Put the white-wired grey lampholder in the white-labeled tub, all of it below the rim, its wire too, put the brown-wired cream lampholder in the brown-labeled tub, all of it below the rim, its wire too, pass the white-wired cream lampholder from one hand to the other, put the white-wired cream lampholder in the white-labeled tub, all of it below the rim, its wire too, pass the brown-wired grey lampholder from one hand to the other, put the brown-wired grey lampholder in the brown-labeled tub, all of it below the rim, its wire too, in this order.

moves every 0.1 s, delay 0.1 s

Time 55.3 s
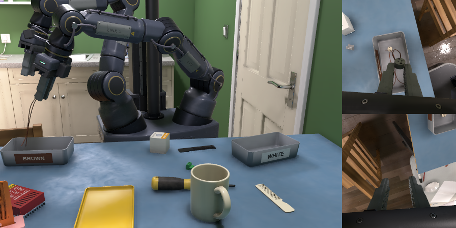C518 R387545510469594486494483402032e461485573 L413561468459591504519505598015e502514511

L510546495502500497500
L514545492502500497500
L514545493503500497500
L510543495502500498500
L506540498e503515489
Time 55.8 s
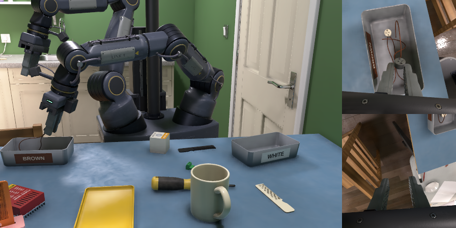C518 R387545509469594486494483402032e461485573 L419583465463592507520500598015e505520505

L502533500
L501524501500500500500
L501518501
L501508501
L501502501
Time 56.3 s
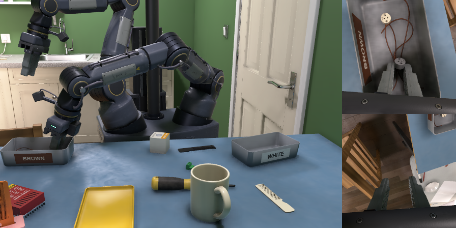C518 R387545509469594486494483402032e461485573 L419596465463593507520500598015e505525502

hold
hold
hold
L500499501500500500513
hold
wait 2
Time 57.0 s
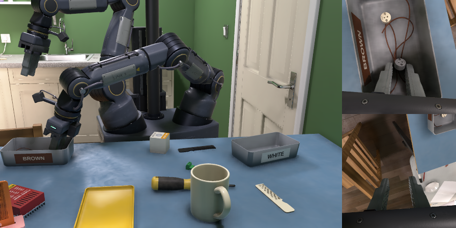C518 R387545509469594486494483402032e461485573 L419596465463593508520500598028e505525503

hold
L503491501
L505481501
L506468500
L507457499500500500540
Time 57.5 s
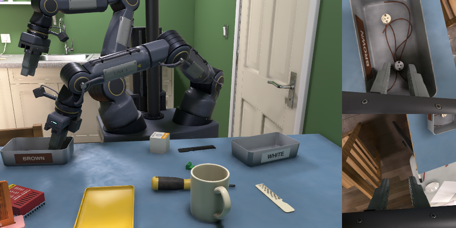C518 R387545509469594486494483402032e461485573 L421588465463593507520500598028e506521504

L507452500500500500540
L507450500500500500540
L508453500500500500540
L508457499500500500540
L507465500500500500533
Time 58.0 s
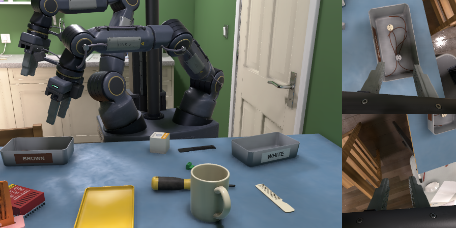C518 R387545509469594486494483402032e461485573 L424564464463593507520500598061e507514508

L505476501
L503487501
hold
hold
hold
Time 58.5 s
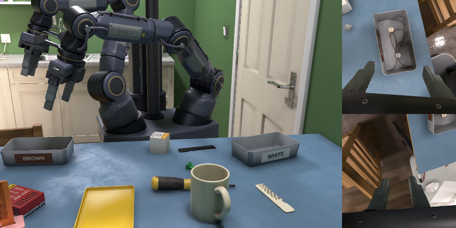C518 R387545509469594486494483402032e461485573 L425557464463593508520500598080e507513509

hold
hold
hold
hold
hold
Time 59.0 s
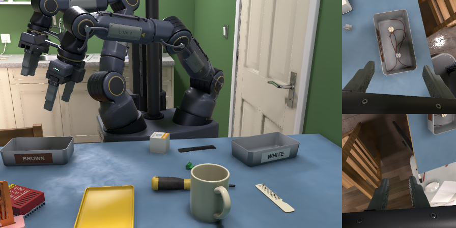C518 R387545509469594486494483402032e461485573 L425557464463593507520500598080e507513509

hold
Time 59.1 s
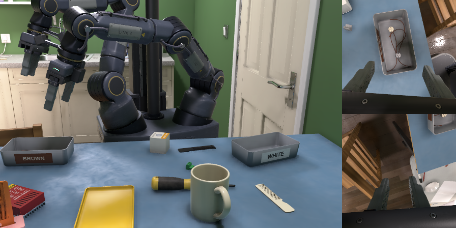C518 R387545509469594486494483402032e461485573 L425557464463593507520500598080e507513509

hold
hold
L501499501
done
